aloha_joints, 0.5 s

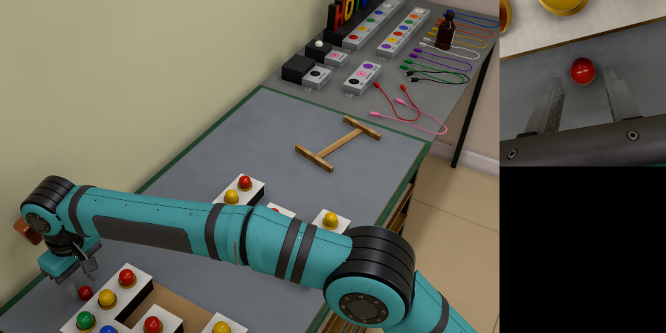R joints -19 40 56 0 83 14, 984 311 51, 0 0 -100, -7 100 0, 41. Camera 309 613 927, 46 -59 -66, -80 -60 -2
[-0.324, 0.705, 0.985, 0.003, 1.446, 0.248, 0.38]

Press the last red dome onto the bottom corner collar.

[-0.324, 0.704, 1.023, -0.003, 1.404, 0.250, 0.38]
